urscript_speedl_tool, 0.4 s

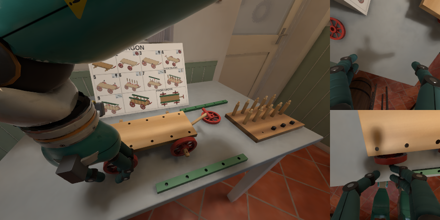R -115 240 108, -3 100 9, 97 1 24, 21, tips 0 -19 146, 12 19 147, -12 18 146. L -343 167 231, 0 100 1, 57 0 -82, 122, tips 0 70 145, 12 -69 147, -12 -69 147. Base. Head -3 36. Camera 1050, 0 58 81, 100 0 0

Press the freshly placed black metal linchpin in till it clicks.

speedl(in_tool([0.035, -0.001, -0.018, -0.03, -0.45, 0.00]), a=5) # right
rq_move(206) # right
set_thumb([0.000, 0.000, 0.000]) # right
set_index([0.000, -0.003, 0.000]) # right
set_middle([0.000, 0.000, 0.000]) # right
speedl(in_tool([0.000, 0.000, 0.000, 0.00, 0.00, 0.00]), a=5) # left
rq_move(10) # left
set_thumb([0.000, 0.000, 0.000]) # left
set_index([0.000, 0.000, 0.000]) # left
set_middle([0.000, 0.000, 0.000]) # left
set_base([0.000, 0.000, 0.000])
set_head([0.00, 0.00])
